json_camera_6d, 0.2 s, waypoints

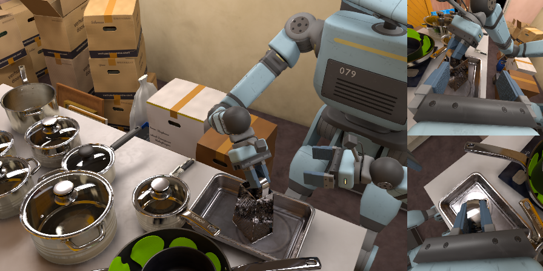R 148 122 1045, 35 94 0, -86 32 -40, 21. L 284 76 1024, -89 -8 45, 41 -57 71, 94. Camera 947, 0 -78 -62
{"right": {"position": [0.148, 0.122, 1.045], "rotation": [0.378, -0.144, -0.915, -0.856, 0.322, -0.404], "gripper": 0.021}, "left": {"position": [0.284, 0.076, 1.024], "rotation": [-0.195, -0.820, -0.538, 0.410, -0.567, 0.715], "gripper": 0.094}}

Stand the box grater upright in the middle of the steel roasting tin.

{"right": {"position": [0.148, 0.121, 1.045], "rotation": [0.377, -0.147, -0.914, -0.856, 0.322, -0.405], "gripper": 0.044}, "left": {"position": [0.284, 0.076, 1.024], "rotation": [-0.195, -0.820, -0.538, 0.409, -0.567, 0.715], "gripper": 0.094}}
